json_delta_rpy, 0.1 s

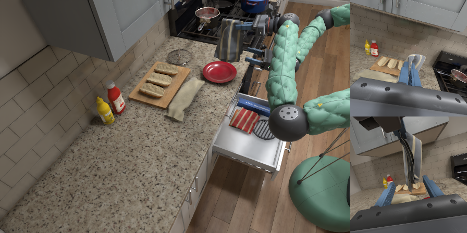R 768 68 664, 96 21 21, 21 -98 0, 72. L 836 76 805, 98 11 -17, 11 -99 0, 4. Base. Camera 567 1069 1366, 37 -53 -76, -87 -49 -8

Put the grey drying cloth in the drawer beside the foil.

{"right": {"position": {"x": 1.6, "y": -0.2, "z": 0.1}}, "left": {"grip": 0.00}}
